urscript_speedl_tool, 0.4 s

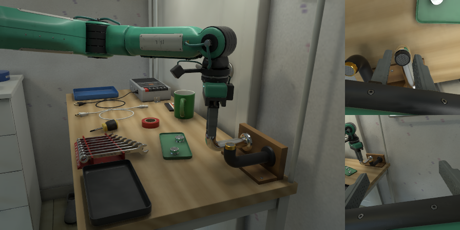R -107 33 18, 74 7 67, 68 -8 -73, 110. L 100 256 654, -1 100 0, 5 0 100, 33. Camera 354, 0 32 95, 100 -1 0

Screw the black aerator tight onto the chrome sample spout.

speedl(in_tool([0.000, 0.000, 0.000, 0.00, 0.00, 0.00]), a=5) # right
rq_move(0) # right
speedl(in_tool([-0.001, 0.001, -0.005, 0.00, 0.00, 0.00]), a=5) # left
rq_move(154) # left
